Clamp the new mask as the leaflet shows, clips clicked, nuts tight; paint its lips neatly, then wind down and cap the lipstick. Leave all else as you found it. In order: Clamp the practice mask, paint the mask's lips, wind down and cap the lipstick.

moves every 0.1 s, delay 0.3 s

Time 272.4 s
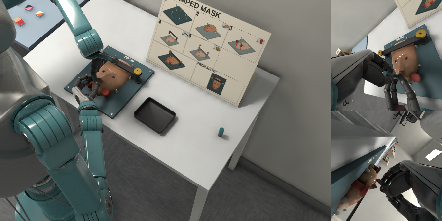C558 R438772449542512590409500542010t514534624i524558625m506559624e451761326 L440763453481596481497480402008t513468624i524447625m506443626e404692491

R505500497i499494498m500496498 L504500497
R505500497t503509497 L504500497
R505501497 L504501497
R505501497 L504500497
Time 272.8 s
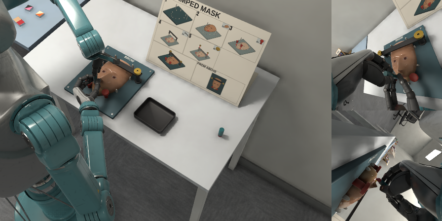C558 R439772448541512590409500542010t515534624i524559625m506559625e453760325 L441762452480596481497480402009t514468624i524446625m506443625e406692490

R504499498 L503498498
R502497499t501510497i499492498m500495498 L501496500
R497494503t501511497 L496493504
R493492508t502512497e483507506 L492492508
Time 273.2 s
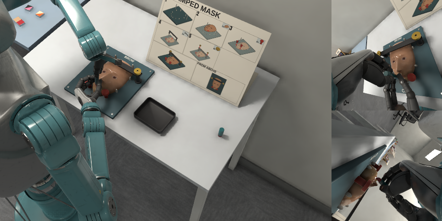C558 R441772447541512590409500542010t516535624i524560625m506559625e454759324 L443762451480596481497480402009t515469624i524446625m506444625e407692488

R491492510i499494498e480509509 L491491510
R491492509t502510497e484508509 L491492509
R495495505t502508497i499495498m499496498e491505506 L495495505
R498498502t502507498i499496498m499497499e497501502 L498498502
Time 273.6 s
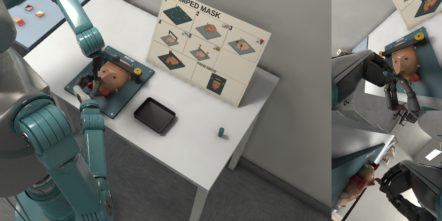C558 R439769450542512590409500542010t516534624i524559626m507559625e449761326 L440759453481596481497480402009t516469624i524446625m506444625e404690491

Rt502506498m500498499e500500501
Rt502509498m500497499
R501502500t502511497i499494499m500496499 L500502500
R501509497t502512496i499494498m500495498 L501509497
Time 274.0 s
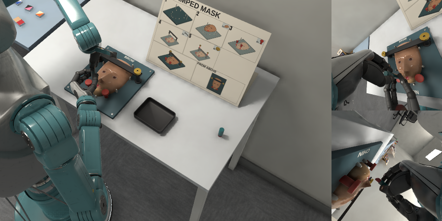C558 R437767451542512590409500542010t516534624i524559625m506559624e447762327 L439758455481596481497480402009t516469624i524446625m506444625e403689493

R502517494 L502516494
R501515496t501510497 L501515495
R501509499t501509498m499496499 L501509498
R500504500 L500504500t501484495
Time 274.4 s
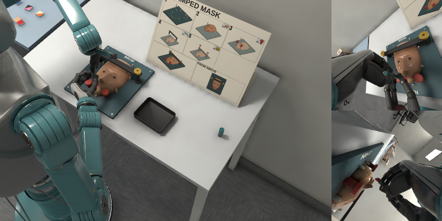C558 R437770450542512590409500542010t516534624i524559625m507559625e448762327 L439760454480596481497480402009t516469624i524446625m506444625e403690492

Rt502510497
Rt502510497i499495499
Rt502509498m500497499
Rt502507498i499496499m500498499
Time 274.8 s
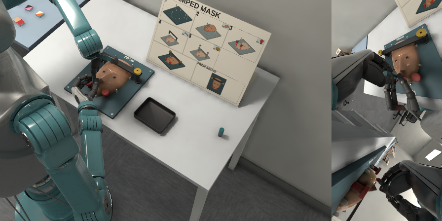C558 R437773450542512590409500542010t515534624i524559625m506559625e450761326 L440763453481596481497481402009t516469624i524446625m506444625e404693491

R502502500t502506498 L500502499
R503502499t502505498i499497499m500499499 L501502499
R503501498t502504499 L502501498
R503500498t502506499i499495499m500497499 L502501497
R504500498t502509497i499493498m500496498 L503500497
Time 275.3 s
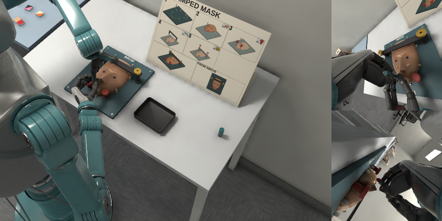C558 R437773450541512590409499542010t515534624i524559625m506559625e451761326 L440763453481596481497480402009t515469624i524446625m506444625e404693491

R505500497t501510497m500495498 L503500497
R506500497t501508498m500496499 L504500497
R506500496t500506499i499493498 L504500496
R507501496 L504500496
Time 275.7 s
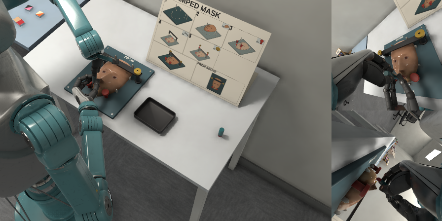C558 R438772449541512590409499542010t517535624i523560626m506559625e452760325 L441763452480596481497481402009t516469624i524446625m506444625e405693490

R507501496t500505498 L504500497t499484495e503497496
R505499497t499502499i500493498m500497499 L503499498
R503497499t499501499i500494498 L500496500
R497494504m500498499 L495494504
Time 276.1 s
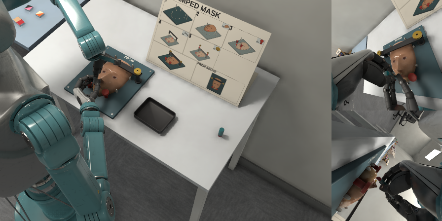C558 R439772448541512590409499542010t517536624i523562626m506560625e453760324 L442762451480596482497481402009t516469624i524446625m506444625e406693489

R492491509t501504499 L491492509
R489491511t501506499i499496499m500497499 L489491511
R490491511t502508498i499495499 L490491510
R494495507t502509497i499495498m500496498 L494495506
